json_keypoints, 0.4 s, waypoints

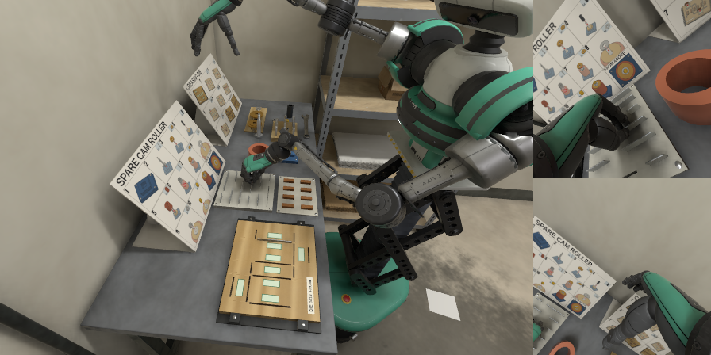R 656 -159 432, -3 1 -100, 100 0 -3, 96, tips 15 -12 123, 21 106 124, 4 106 125, -13 107 122, -28 104 102. L 548 -36 34, 10 2 -99, -99 8 -10, 0, tips 15 -40 123, 23 -52 125, 5 -52 125, -10 -40 61, -21 -40 55. Base. Camera 506 624 657, -1 -73 -68, -100 -1 3
{"right": {"points": [659.4, -160.8, 552.1, 597.6, -159.7, 434.0, 713.6, -159.3, 430.3], "thumb": [15.0, -12.0, 123.1], "index": [21.1, 105.6, 124.2], "middle": [3.9, 106.3, 125.3], "ring": [-12.5, 106.7, 121.6], "little": [-28.2, 104.4, 102.2]}, "left": {"points": [535.7, -38.1, 153.0, 537.8, -35.1, 32.6, 557.6, -36.7, 34.6], "thumb": [14.9, -39.6, 123.2], "index": [23.1, -51.7, 125.2], "middle": [5.3, -51.8, 124.7], "ring": [-9.6, -40.0, 60.7], "little": [-20.7, -39.7, 55.2]}, "base": [0.0, 0.0, 0.000]}

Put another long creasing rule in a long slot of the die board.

{"right": {"points": [659.3, -160.8, 552.2, 597.5, -159.7, 434.1, 713.5, -159.3, 430.4]}, "left": {"points": [535.2, -35.3, 170.7, 537.3, -32.4, 50.3, 557.1, -33.9, 52.3], "thumb": [16.3, -54.4, 117.6], "index": [21.4, -43.8, 122.1], "middle": [5.1, -43.9, 120.8], "ring": [-9.6, -40.9, 57.3], "little": [-21.0, -40.3, 52.3]}, "base": [0.0, -0.2, 0.000]}
